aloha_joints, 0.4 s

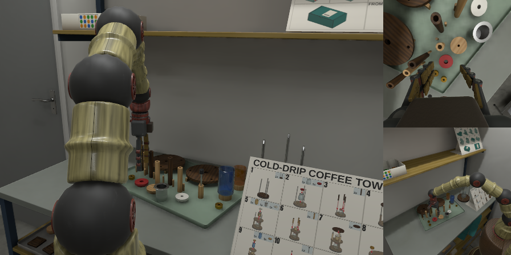R joints -14 29 25 72 0 54 95, 688 166 926, 0 0 -100, -99 -16 0, 73. Torso joints 186. Base. Camera -361 -225 1397, 94 17 -28, 19 -98 2
[-0.244, 0.501, 0.428, 1.260, 0.001, 0.950, 1.655, 0.55, 0.186, 0.000, 0.000, 0.000]

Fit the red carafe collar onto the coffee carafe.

[-0.255, 0.546, 0.456, 1.251, 0.006, 0.877, 1.668, 0.55, 0.186, 0.000, 0.000, 0.000]
